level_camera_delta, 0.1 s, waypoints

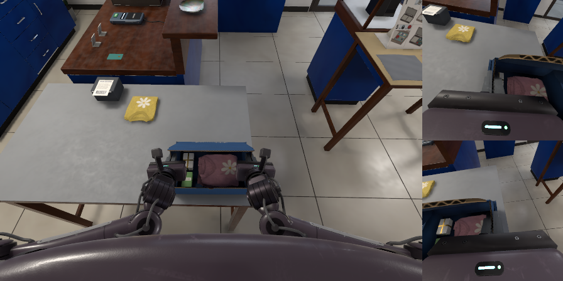R 135 616 326, 2 57 82, 100 3 -5, 3. L -135 618 326, -1 57 82, 100 -4 4, 3. Base. Head 0 57. Camera 791, 0 84 54, 100 0 0

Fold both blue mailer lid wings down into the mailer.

R499520487515499500501 L500518487516500501501 B500500500 E499500
